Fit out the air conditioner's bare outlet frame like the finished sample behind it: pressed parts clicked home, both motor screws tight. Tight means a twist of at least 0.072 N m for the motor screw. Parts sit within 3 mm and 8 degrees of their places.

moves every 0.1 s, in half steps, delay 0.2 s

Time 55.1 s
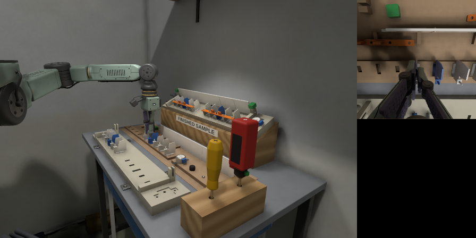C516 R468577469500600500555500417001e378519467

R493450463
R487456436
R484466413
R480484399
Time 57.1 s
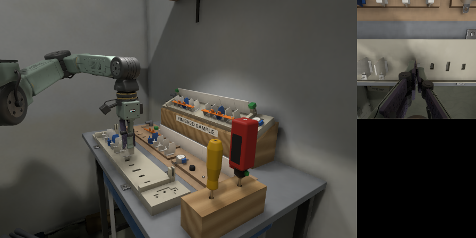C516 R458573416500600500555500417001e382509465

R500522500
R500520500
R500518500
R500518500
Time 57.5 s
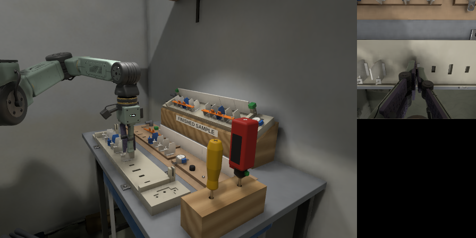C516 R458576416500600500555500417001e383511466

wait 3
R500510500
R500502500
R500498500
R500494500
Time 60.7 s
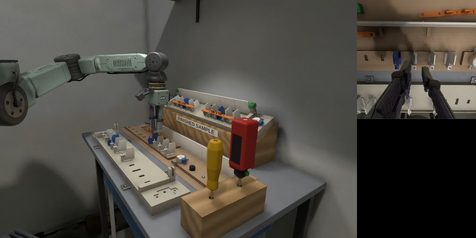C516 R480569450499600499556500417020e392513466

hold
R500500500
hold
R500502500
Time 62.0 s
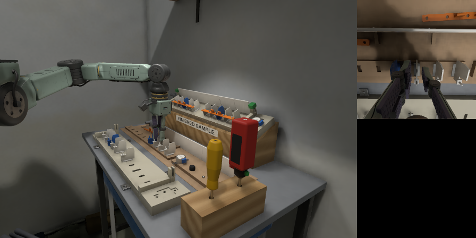C516 R481578451500600500556500417020e392517466

R500500500
hold
hold
hold
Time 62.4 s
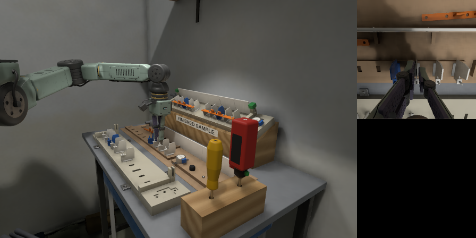C516 R480578451500600500555500417002e392517466

hold
hold
hold
hold
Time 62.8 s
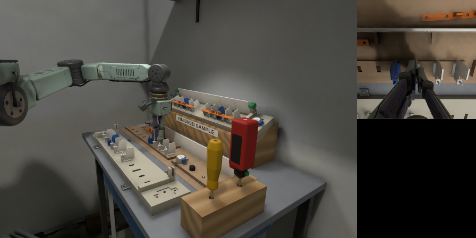C516 R481578451500600500555500417001e392517466

R500486500
R499470498
R494446485
R486434467
R476438436
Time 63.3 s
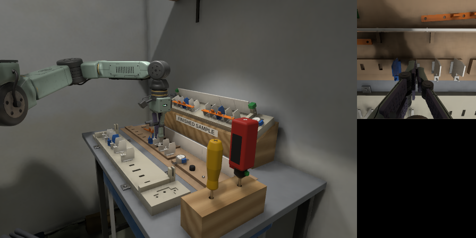C516 R480570449500600500555500417001e391514466

R466456414
R460474399
R459490397e494476494
R459504394
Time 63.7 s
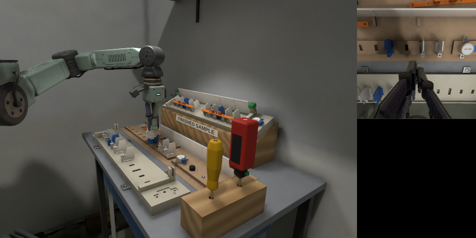C516 R473562431500600501555501417001e389507464

R460516396
R464532410
R473544431
R484546459
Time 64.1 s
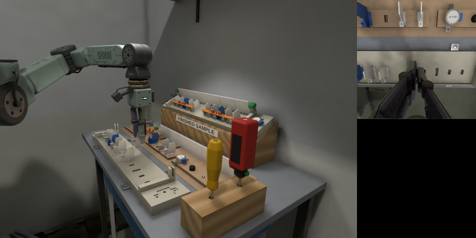C516 R466565413500600501555501417001e391504463

R495538482
R500522496
hold
hold
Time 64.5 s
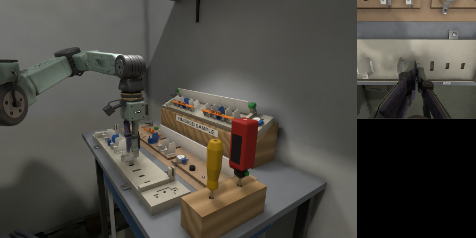C516 R464572408500600500555500417001e393507464

hold
R498508501
R498516501
R500522500
R500522500
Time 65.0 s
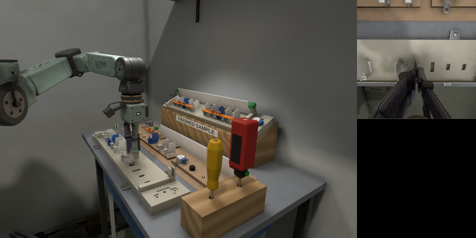C516 R463574408500600500555500417001e393508464

R500520500
R500518500
R500518500
hold
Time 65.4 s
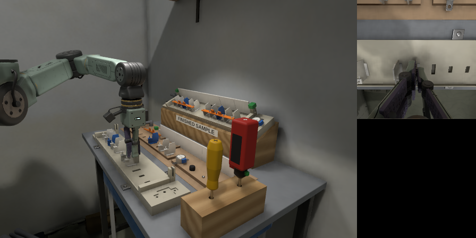C516 R463576408500600500555500417001e394509465

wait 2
R498510501
R498502501
R500498500
R500494500
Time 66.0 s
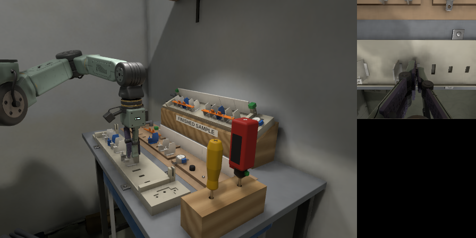C516 R463576408500600500555500417001e393509464

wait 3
R500496500
R500498500500500500510
hold
R498500501
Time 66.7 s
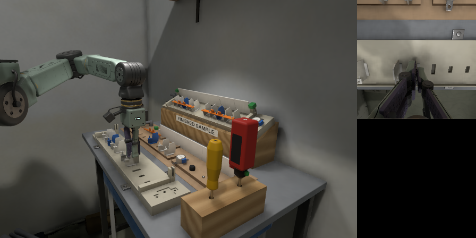C516 R464576408500600500555500417004e393509464

hold
hold
hold
R500488500
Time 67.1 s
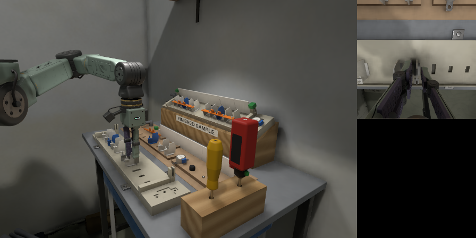C516 R463576408500600500555500417016e393509465

R501476502
R503464510
R505464525500500500504
R511472556
R518484582
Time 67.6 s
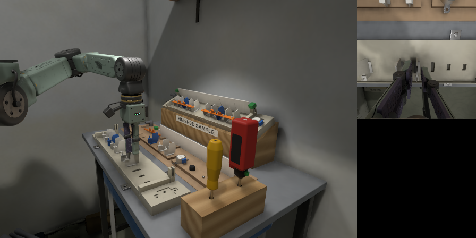C516 R464570410500600500555500417016e391506464

R522492600
R522496605
R522496605
R523496606
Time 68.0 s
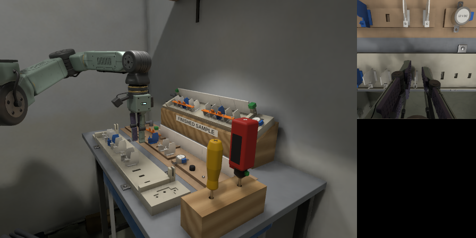C516 R468567429500600500555500417020e385509465

R522496609
R522498605
R517506589502498499500
R516514569
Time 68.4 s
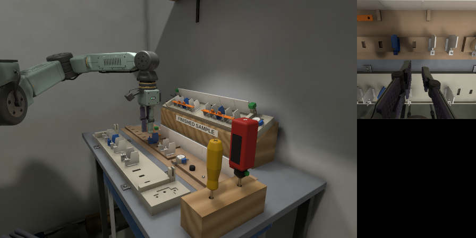C516 R472567448500600499555500417020e383512466

R509522541
R505524518
R502516503
hold
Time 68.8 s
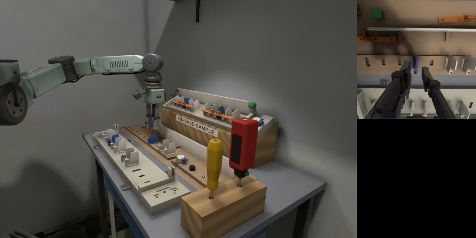C516 R474570460500600500556500417020e384515466

R499502498500500500500
hold
hold
hold
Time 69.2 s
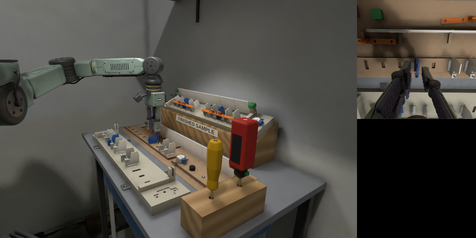C516 R474571460500600500556500417020e384515466

R502512499
R502526499
R500532500
R500526500
R500514500
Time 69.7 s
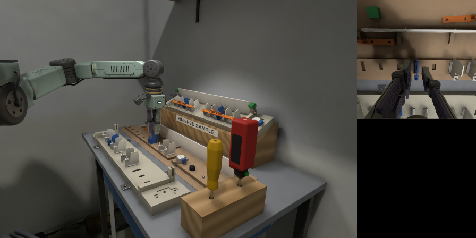C516 R474576460500600500556500417020e384517467

hold
hold
R500500500500500500480
hold
hold
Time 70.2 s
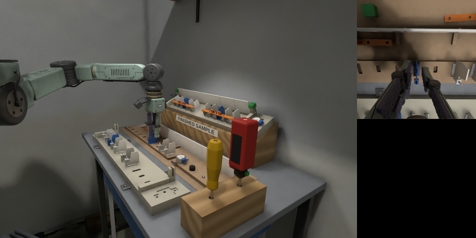C516 R474577460500600500556500417018e384518467

hold
hold
hold
hold
